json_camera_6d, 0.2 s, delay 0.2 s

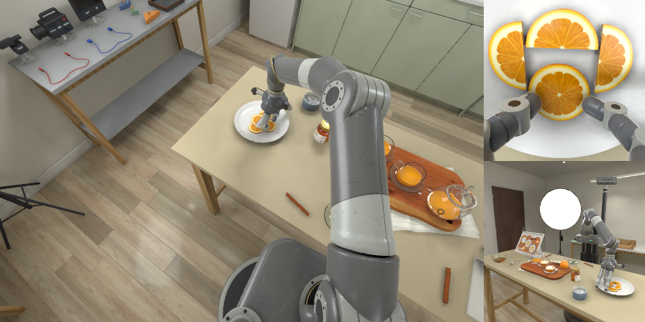R 129 -174 1020, 1 50 86, 58 -71 40, 42, tips 0 -36 176, 30 116 164, 0 29 178, -30 117 164. Base. Head 28 60. Camera 827, 0 -51 -86
{"arm": {"position": [0.129, -0.174, 1.020], "rotation": [-0.815, -0.496, 0.300, 0.579, -0.708, 0.403], "gripper": 0.042, "thumb": [0.000, -0.036, 0.176], "index": [0.030, 0.116, 0.164], "middle": [0.000, 0.029, 0.178], "ring": [-0.030, 0.117, 0.164]}, "base": [0.000, 0.000, 0.000], "head": [0.486, 1.041]}

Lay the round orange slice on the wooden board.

{"arm": {"position": [0.128, -0.175, 1.018], "rotation": [-0.815, -0.496, 0.300, 0.579, -0.709, 0.403], "gripper": 0.027, "thumb": [0.000, -0.029, 0.175], "index": [0.030, 0.103, 0.173], "middle": [0.000, 0.018, 0.175], "ring": [-0.030, 0.104, 0.172]}, "base": [0.000, 0.000, 0.000], "head": [0.483, 1.040]}
